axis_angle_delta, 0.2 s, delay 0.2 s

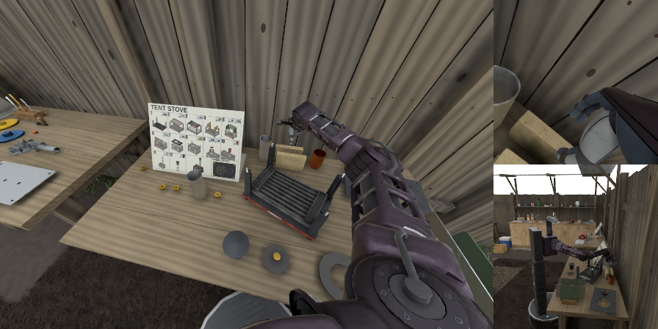R 609 -442 852, 0 0 -100, 82 -57 0, 44, tips 12 11 104, 20 67 105, 5 68 105, -8 34 55, -18 33 50. Base. Head -22 46. Camera 126 -33 1307, 65 -26 -72, -37 -93 0

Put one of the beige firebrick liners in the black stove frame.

position: -0.1 0.0 -0.9; gripper: 4.4; thumb: 0.0 0.0 0.0; index: 0.0 0.0 0.0; middle: 0.0 0.0 0.0; ring: 0.0 0.0 0.0; little: -0.1 0.0 -0.1
base: 0.0 0.0 0.0
